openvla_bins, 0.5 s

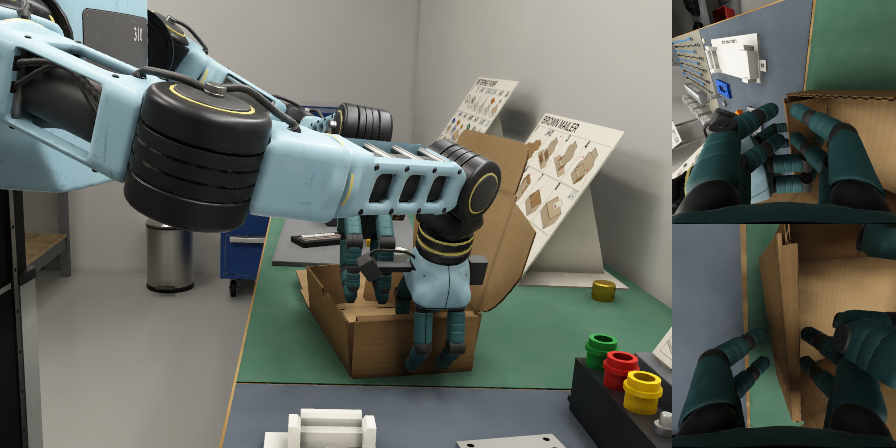R 102 142 847, -9 85 52, -14 -53 83, 35, tips 18 -25 131, 19 26 131, -19 25 131, -19 -25 131. L 37 72 834, 2 88 -48, -8 48 87, 11, tips 19 14 131, 19 -14 131, -19 -6 128, -19 15 131. Base. Camera 357, 4 -97 -22

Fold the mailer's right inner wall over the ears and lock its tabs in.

134 129 127 123 117 124 20 128 139 125 128 113 123 128 115 124 128 143 124 127 125 130 128 128 128 26 128 128 128 128 128 128 128 128 128 128 128 128 128 128 128
